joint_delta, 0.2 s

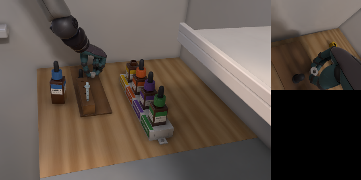R joints 0 55 -15 104 -33 -19 38, 581 -88 33, 0 0 -100, 99 -13 0, 16, tips 15 32 124, 23 63 126, 6 63 125, -10 41 57, -21 41 52. Torso joints 790. Base. Camera -84 -709 534, 71 46 -53, 57 -82 7

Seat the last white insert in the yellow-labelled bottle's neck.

R557426556509432564517485t501508498i500496499m500497499r499501499l500500500 B500500500
